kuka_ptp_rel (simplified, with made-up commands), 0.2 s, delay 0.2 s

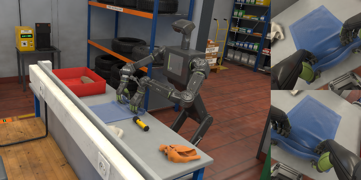R joints 54 29 -58 98 54 -92 61, 464 -79 879, -42 17 -89, 90 0 -43, 28, tips 16 28 123, 21 71 125, 5 72 124, -12 71 121, -28 74 109. L joints 56 28 -61 98 56 -91 63, 461 68 880, -43 -17 -89, -90 1 44, 28, tips 16 -28 123, 21 -71 125, 4 -71 124, -12 -70 121, -28 -72 109. Torso joints 431. Base. Camera 1439 1481 1670, -52 -78 -36, -84 53 8

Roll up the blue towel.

R: GRIP(10.2)
R: SET_thumb({thumb_x -1.2, thumb_y -4.1, thumb_z 2.8})
R: SET_index({index_x -0.6, index_y 1.2, index_z 1.9})
R: SET_middle({middle_x 0.1, middle_y -1.2, middle_z 0.8})
R: SET_ring({ring_x 0.0, ring_y -2.4, ring_z -0.1})
R: SET_little({little_x 0.0, little_y -2.4, little_z -0.5})
L: GRIP(10.7)
L: SET_thumb({thumb_x -0.5, thumb_y 4.7, thumb_z 2.4})
L: SET_index({index_x 0.0, index_y -0.3, index_z 1.2})
L: SET_ring({ring_x 0.1, ring_y 2.9, ring_z 0.7})
L: SET_little({little_x -0.1, little_y 3.0, little_z 0.0})
